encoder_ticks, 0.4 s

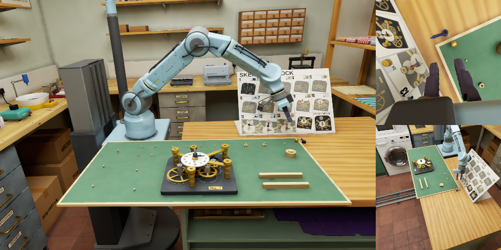R joints 19 45 16 80 -46 39 18, 732 -132 100, 42 -20 -89, -22 -97 11, 25. Torso joints 523. Base. Camera 364 -1122 482, -6 92 -38, 100 4 -5
2259,2559,2236,2960,1526,2493,2255,25,523,0,0,2048

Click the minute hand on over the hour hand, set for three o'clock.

2282,2744,2285,2659,1567,2735,2031,25,523,0,0,2048
